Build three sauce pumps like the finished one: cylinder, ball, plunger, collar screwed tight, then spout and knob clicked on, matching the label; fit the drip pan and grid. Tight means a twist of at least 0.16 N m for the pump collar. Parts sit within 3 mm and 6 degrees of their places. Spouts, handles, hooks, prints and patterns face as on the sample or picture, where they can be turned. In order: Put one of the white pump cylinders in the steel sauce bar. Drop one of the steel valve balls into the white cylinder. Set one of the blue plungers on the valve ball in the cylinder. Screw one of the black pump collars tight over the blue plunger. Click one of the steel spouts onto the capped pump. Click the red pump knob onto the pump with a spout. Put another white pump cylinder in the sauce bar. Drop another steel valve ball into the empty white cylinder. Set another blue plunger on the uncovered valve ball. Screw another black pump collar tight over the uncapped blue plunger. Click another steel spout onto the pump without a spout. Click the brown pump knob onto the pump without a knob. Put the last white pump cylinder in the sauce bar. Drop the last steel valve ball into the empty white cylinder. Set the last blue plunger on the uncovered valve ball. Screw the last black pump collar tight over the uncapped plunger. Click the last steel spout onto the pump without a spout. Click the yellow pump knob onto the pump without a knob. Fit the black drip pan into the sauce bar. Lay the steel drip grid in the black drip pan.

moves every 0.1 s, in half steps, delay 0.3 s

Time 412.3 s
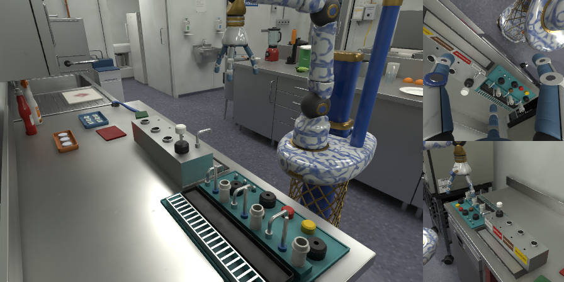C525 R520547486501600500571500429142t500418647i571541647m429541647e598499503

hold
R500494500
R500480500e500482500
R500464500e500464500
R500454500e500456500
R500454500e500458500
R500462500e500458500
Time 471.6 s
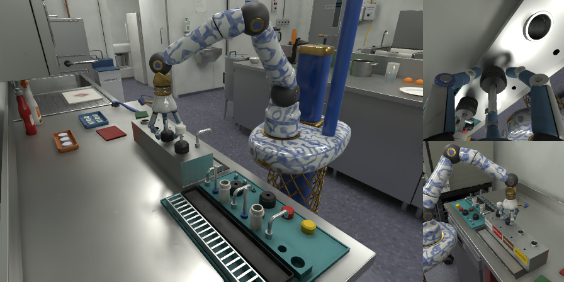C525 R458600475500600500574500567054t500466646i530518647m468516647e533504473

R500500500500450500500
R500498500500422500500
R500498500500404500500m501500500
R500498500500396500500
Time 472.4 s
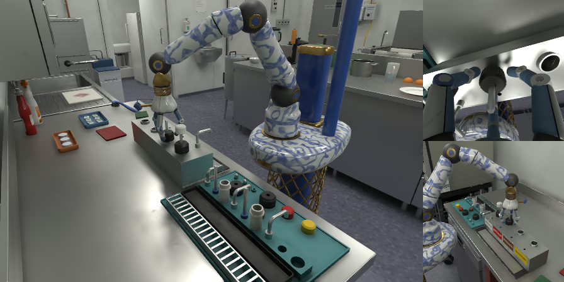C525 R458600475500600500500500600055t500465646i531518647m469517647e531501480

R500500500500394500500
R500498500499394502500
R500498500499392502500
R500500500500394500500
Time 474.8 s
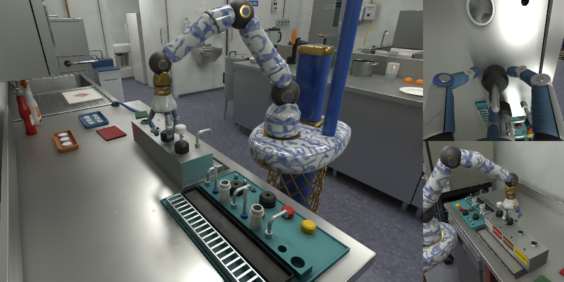C525 R458600475500600500600500501055t500465646i531518647m469517647e525501506

R500498500t500502499i498498499m503498499
Rt500506497i490494496m511494496
Rt500513495i482490492m519490492
Rt500516493i478488489m522488489
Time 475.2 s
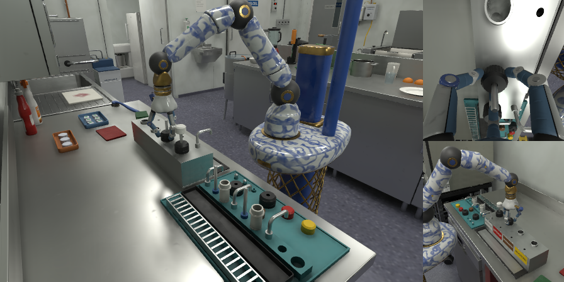C525 R458600475500600500599500511046t500471647i528516647m472516647e525501506

Ri478488490m522488490
Rt500515494
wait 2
R500498500500524500500
R500498500500550500500
R500498500500574500500
R500498500500592500500
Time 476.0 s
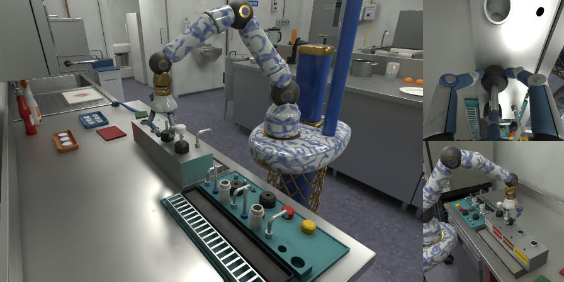C525 R458600475500600500600500504042t500473646i527515646m474516646e525501505

R500498500500600500500
R500498500500600500500
R499498497500602500500
R499498497499602502500i478490490m520487490
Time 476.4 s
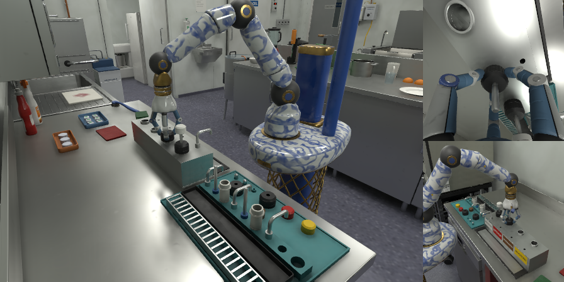C525 R458600475500600500583500444042t500473646i527514646m474516646e527500502

R499498497499602502500
R498498499500602500500i476491490m519487491
R496498499498602499500
R497500497498602499500
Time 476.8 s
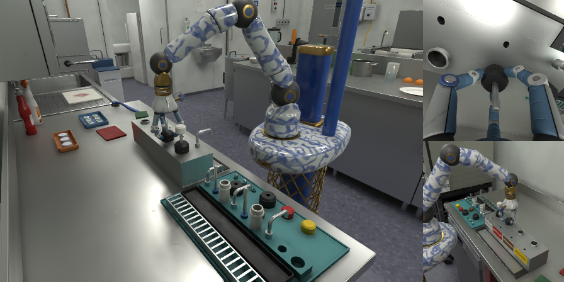C525 R458600475500600500521500402042t500473646i528514646m475516646e528499498

R496500499500602500500
R496500499500602500500
R494500498499602502500
R494500498499602502500i476493490m518488491
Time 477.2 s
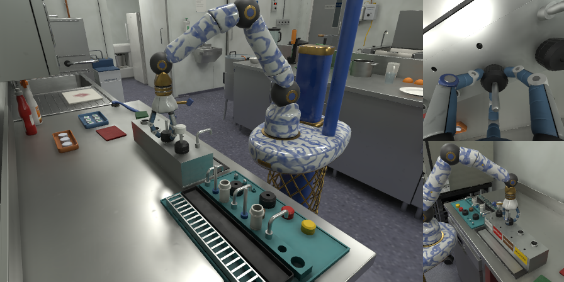C525 R459600475501600500448501415042t500472646i528514646m475515646e529499494

R494500500500602500500
R496500500500602500500
R496500500500602500500
R496500500499602502500
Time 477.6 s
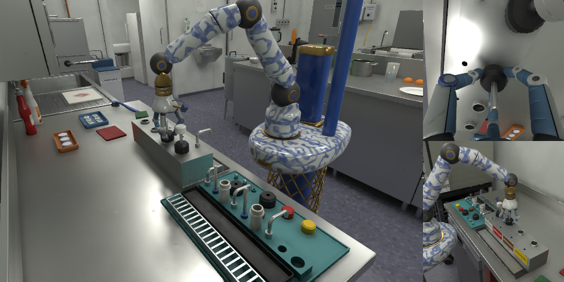C525 R459600475501600500403501474042t500471646i527513646m474513646e530500490

R495500502499602502500i479493491m520490491
R495500502500602500500
R495500502500602500500
R497500503500602500500
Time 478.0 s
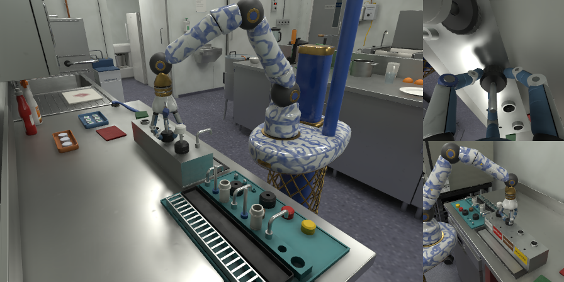C525 R459600475500600500412500548042t500471646i525514646m473513646e531500485

R497500503500602500500i480491492m522491491
R497500503500602500500
R499502504502602501500
R499502504503602499500
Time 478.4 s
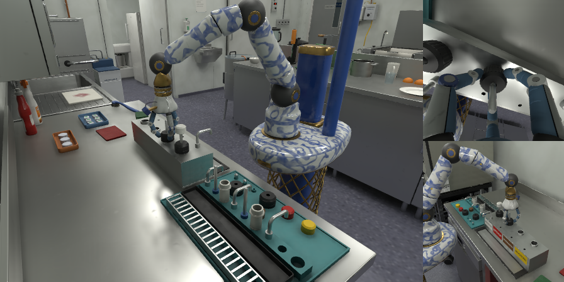C525 R458600475501600500470501595042t500472646i525515646m472513646e531501481

R499502504501602498500
R499502504500598500500
R499502504500572500500
R499502504501544498500i478494491m520486490
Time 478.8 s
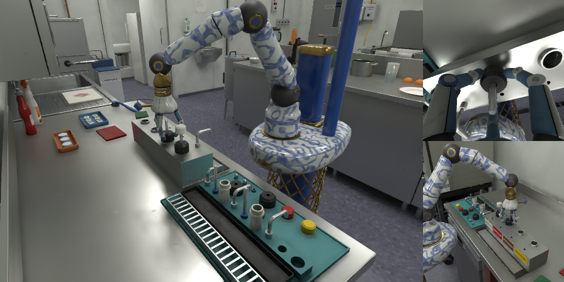C525 R458600475500600500544500590042t500472646i526514646m473514646e532503476

R499502504501522498500i476497491m517482491
Ri475499491m516480491
Rm515478490
Ri474500491
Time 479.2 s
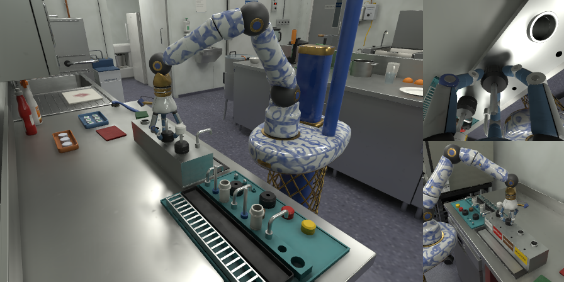C525 R458600475500600500574500568042t500473646i528510646m477520646e532504473

Rt500512496i481496494m514486494
Rt500504499i493500499m504494499
Rt500499500i501500500m500501500
Rt500499500i501501500m499501500
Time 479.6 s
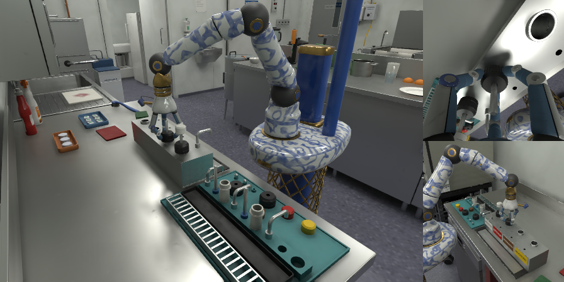C525 R458600475500600500574500568042t500472646i528510646m476519646e532504473

Rt500499500i502501500m499501500
Rt500498500i502502500m499501500
Rt500496500i503502500m497501500
Rt500496499m497501499
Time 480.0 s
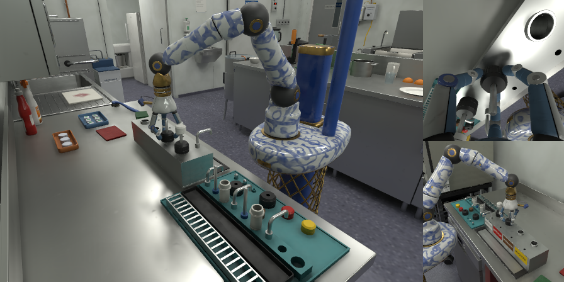C525 R458600475500600500574500567047t500470647i529510646m474521647e532504473

hold
Rt500498500i500503500m498498500
Ri499504500m499497500
Ri499504501m499496501
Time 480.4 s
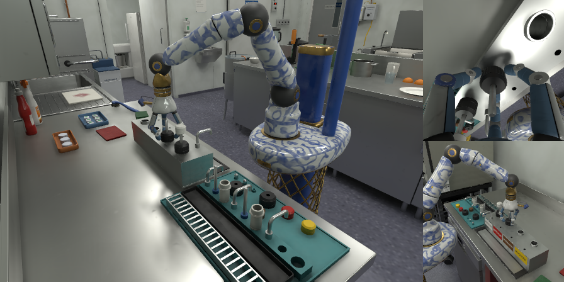C525 R458601475501600500574500567053t500466646i532512646m471522646e532504473

Ri499503500m499497500
Ri500502500
hold
R500496500
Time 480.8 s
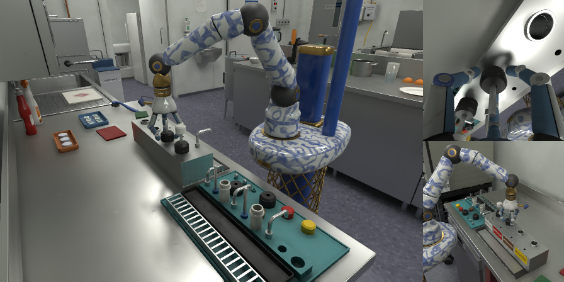C525 R458601475501600500574500567054t500465646i531517647m470518647e532504473

R500478500
R500458500
R502444501
R500438500t500502500i498499500m502499500
R500436500t500504500i496498500m504498500
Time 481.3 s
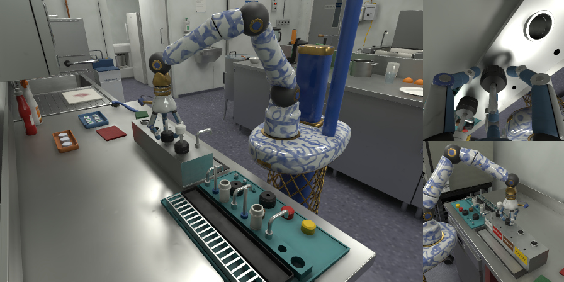C525 R458598475501600500574500567054t500465646i531517646m469518646e533503474

R501434496500496500500t500504500
R514432482500480500500t500504500i496498500m504498500
R527436463500462500500i496498499m503498499
R544456442500448500500t500509497i488493496m512493496
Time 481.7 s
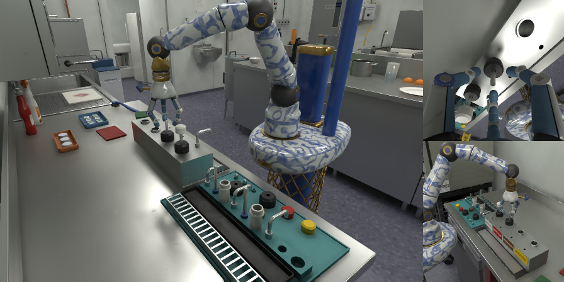C525 R458584475500600500574500567050t500467646i529516646m472517646e537500477

R555478425500438500500t500502500i497499500m502498500
R561498417500430500500t500509497i489494496m511493496
R561510417500424500500t500496502i505503502m495503502
R559520416500416500500
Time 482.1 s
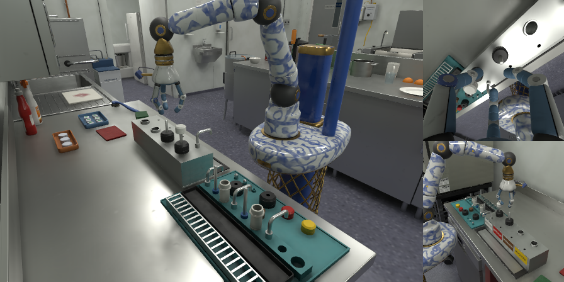C525 R465573465500600500550500586034t500474645i522512645m479513645e546495479

R561524417500410500500
R561524417500408500500
R560524418500406500500
R560526418500402500500
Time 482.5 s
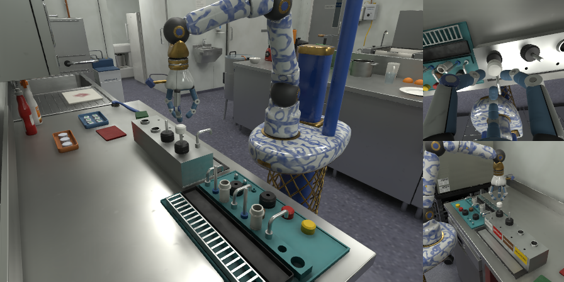C525 R479575447499600500492500600038t500472646i523513646m477513646e552493480

R558526418498400499500
R558524420499400497500
R558524420498402499500
R560526418498402499500
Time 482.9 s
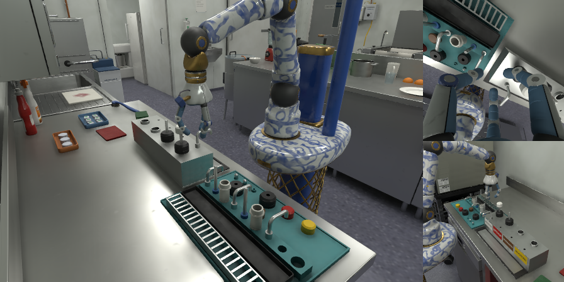C525 R492581429499600501428499570041t500471647i525514646m475515646e554493477

R560524418500402500500
R558524420500406500500
R558526418498410499500
R558526418498412499500
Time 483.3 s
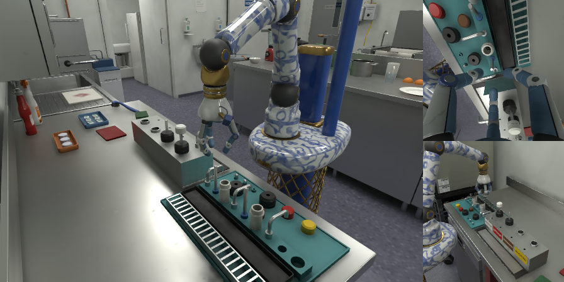C525 R506587412500600501400500502042t500471647i525514646m475515646e554496470

R560524418498416499500
R560524418498424499500
R558526418498432499500
R554530423498440499500
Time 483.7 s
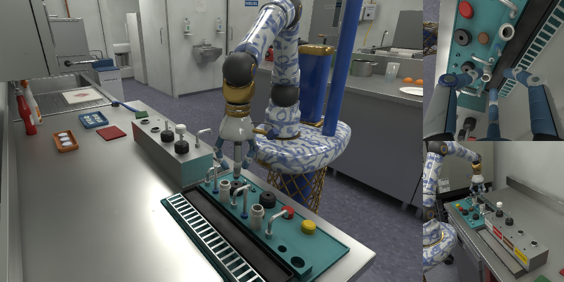C525 R519592394500600501421500439042t500471647i525514646m475515646e553501461

R551532432498450499500
R533536455497470501500
R515536478497486501500
R504520495
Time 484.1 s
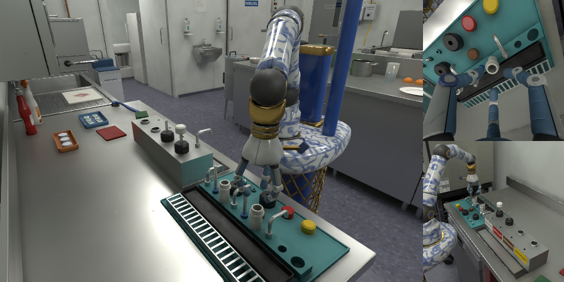C525 R531599377500600501460501409042t500471647i525514646m475515646e553510450

R500506500500498500500
hold
hold
hold
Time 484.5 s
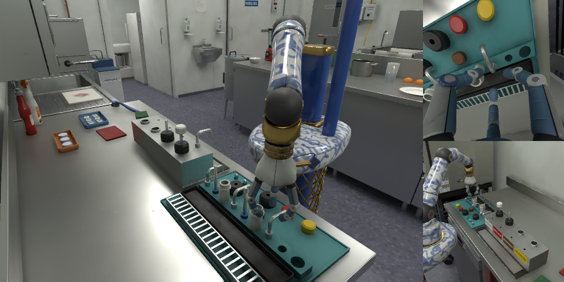C525 R535605373500600500470500405042t500471647i525514646m475515646e553512447

R500518500
R500538500
R500550500
R500550500
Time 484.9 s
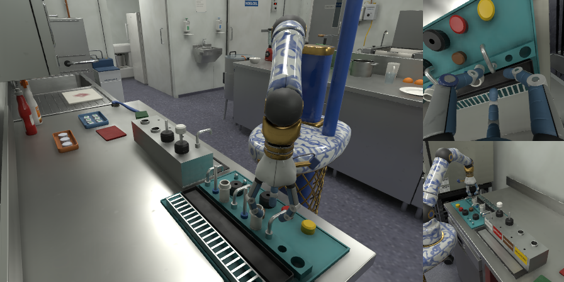C525 R535606373500600500470500405042t500471647i525514646m475515646e553513447

R500540500
R500526500
R499514502
hold
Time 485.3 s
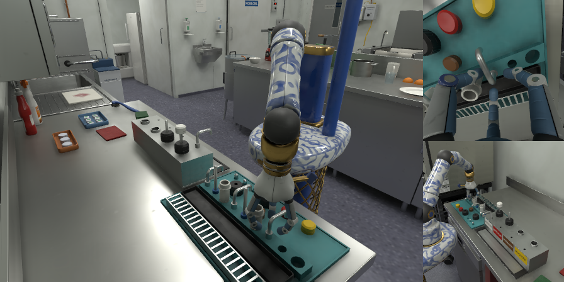C525 R535616372500600501470500405042t500471647i525514646m475515646e552517444

hold
Rt500503500i498499501m501499501
Rt500505500i496498501m503498501
Rt500505500i496498500m504498500
Rt500505500i495497500m505497500
Rt500505500i495497500m505497500
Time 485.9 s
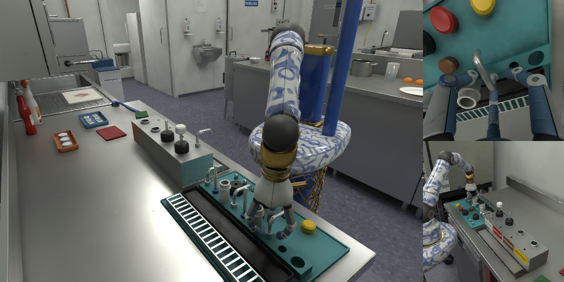C525 R535618373500600500470500405040t500472647i525514647m475514647e552517443

Rt500505500i495497500m505497500
Rt500505500i495497500m505497500
Rt500505500i495497500m505497500
Rt500505500i495497500m505497500
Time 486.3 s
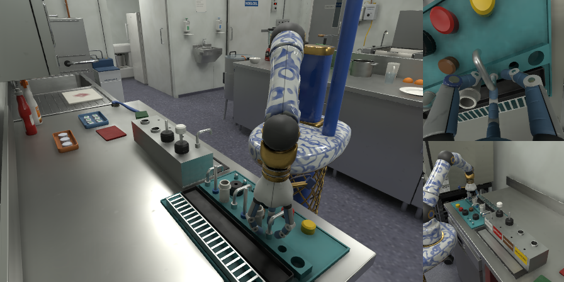C525 R535618373500600500470500405028t500478647i519511647m480511647e552517443

Rt500505500i495497500m505497500
Rt500505500i494497500m505497500
Rt500505500i494497500m505497500
Rt500505500i494497500m505497500
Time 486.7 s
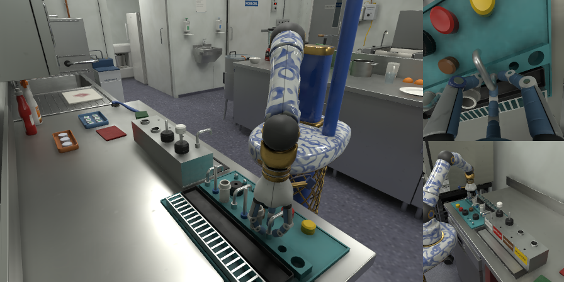C525 R535618373500600500470500405015t500484647i514508647m486508647e552517443

Rt500501500i499499499m506497499
Rt500508496i489493493m511494494
Rt500516490i479487484m520488485
Rt500517490i478487484
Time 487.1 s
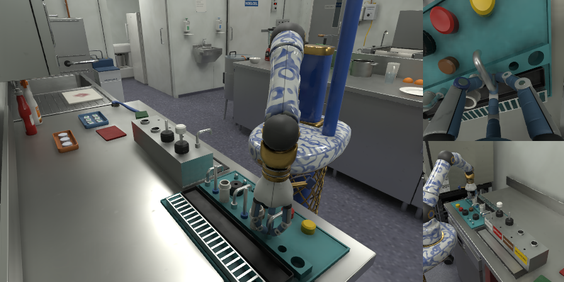C525 R535618373500600500470500405007t500489648i510506648m490506648e552517443

Rt500515491i479488486
Ri480488486m518490487
hold
hold
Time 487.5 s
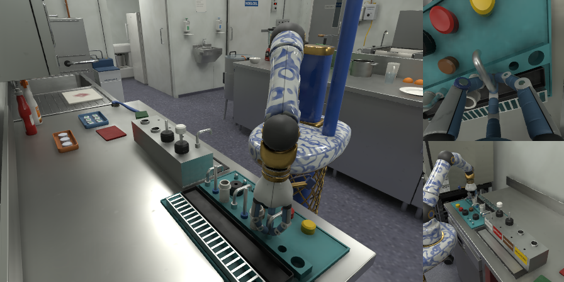C525 R535618373500600500470500405004t500490646i509505647m492505647e552517443

R500478500
R499452502
R498430506
R494414509
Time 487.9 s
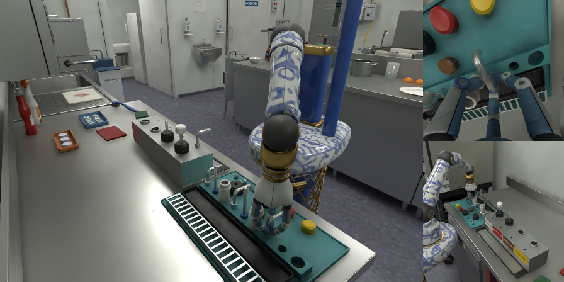C525 R535618373500600500470500405004t500490646i509505647m492505646e552516444

R490404520
R482402534t500516491i478487484m520488486
R473410552t500518489i475485481m522487483
R466422564t500520488i473484479m525485481
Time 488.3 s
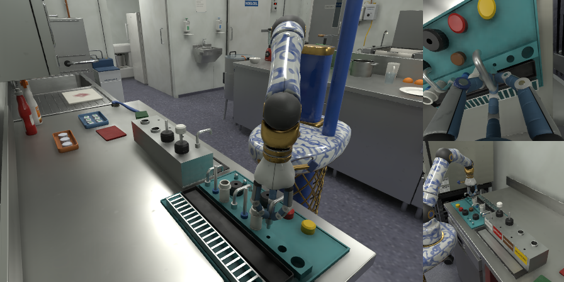C525 R534602374500600500470500405004t500490646i509505647m492505646e553510450

R460436574
R454448583m525486481
R452460589
R451470592
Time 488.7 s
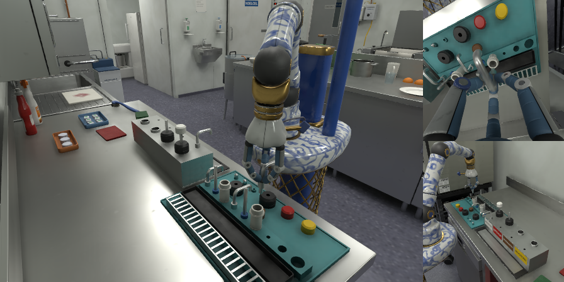C525 R528583385500600500470499405004t500490646i509505647m492505646e554500463

R448480593
R447484595
R447490595
R447496595
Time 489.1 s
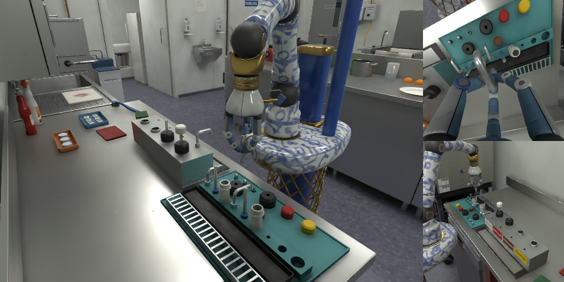C525 R517575404500600499470499405003t500490646i509505647m492505646e555493477

R447500595
R447502595
R450504594
R450508594
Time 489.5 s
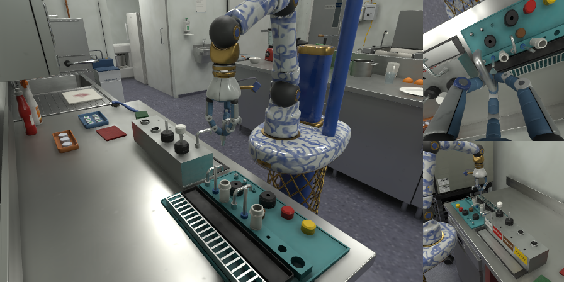C525 R505573425500600499470499405003t500490646i509505647m492505646e557490487

R448510593
R448512593t500518489i476485482m522488484
R448514593t500519488i475484480m524487482
R448516593t500520488i474484479m525486481
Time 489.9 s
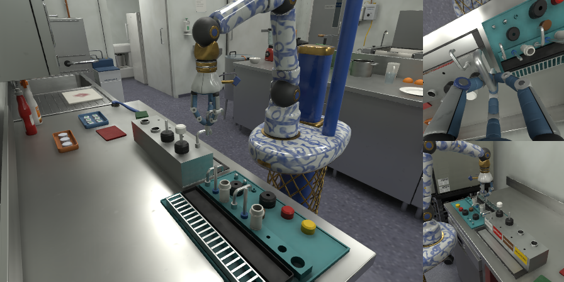C525 R494575446500600499470500405003t500490646i509505647m492505646e557489493

R448520593
R451524592
R454538583
R461550571
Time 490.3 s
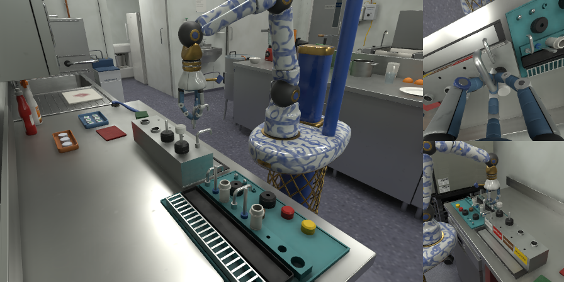C525 R482578466500600500470500405003t500490646i509505647m492505646e553489496

R477552542
R491544518
R499524504
hold
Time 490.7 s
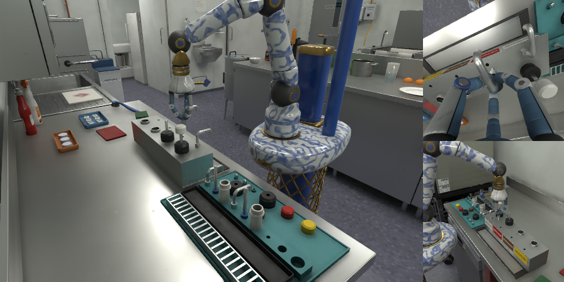C525 R473587483501600500470500405003t500490646i509505647m492505646e546491496

Rt501518490i476485482m522488484
Rt501514492i480488486m518490488
Rt501514492
Rt501514492
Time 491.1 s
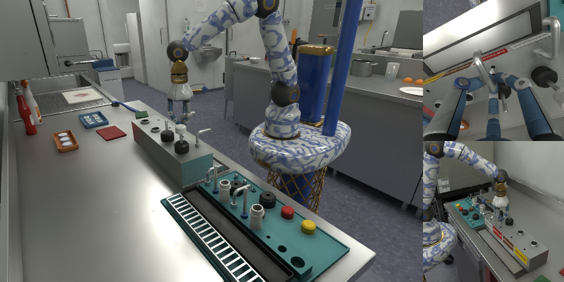C525 R472592484500600500470500405003t500490646i509505647m492505646e544492495

hold
hold
R497512501496500499500
R497524503494500498500
R497528503
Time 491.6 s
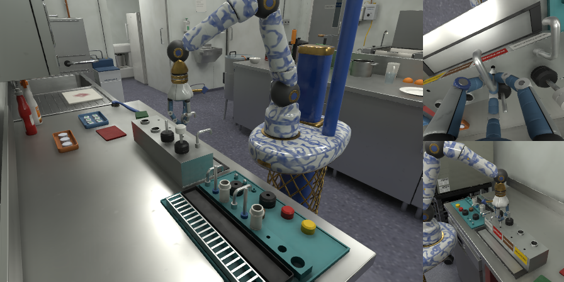C525 R472592484500600500470500405004t500490646i509505647m492505646e544492495

R500524500
R500522500
R500520500
R500512500
